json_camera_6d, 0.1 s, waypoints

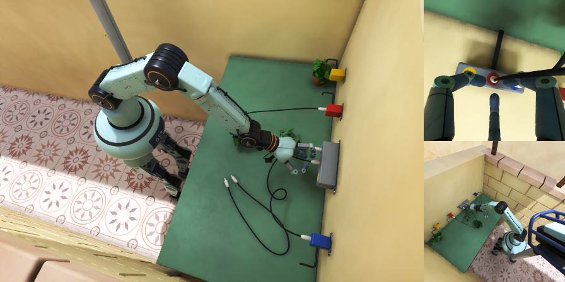R 354 70 919, 90 38 22, 35 -92 18, 33, tips 0 -24 133, 21 13 133, -21 13 133. Base. Camera 1043, -15 -47 -87
{"arm": {"position": [0.354, 0.070, 0.919], "rotation": [-0.274, 0.080, 0.958, 0.347, -0.921, 0.176], "gripper": 0.033, "thumb": [0.000, -0.024, 0.133], "index": [0.021, 0.013, 0.133], "middle": [-0.021, 0.013, 0.133]}, "base": [0.000, 0.000, 0.000]}

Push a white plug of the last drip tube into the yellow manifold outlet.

{"arm": {"position": [0.347, 0.065, 0.912], "rotation": [-0.357, -0.015, 0.934, 0.429, -0.891, 0.150], "gripper": 0.033, "thumb": [0.000, -0.024, 0.132], "index": [0.021, 0.012, 0.132], "middle": [-0.022, 0.013, 0.132]}, "base": [0.000, 0.000, 0.000]}
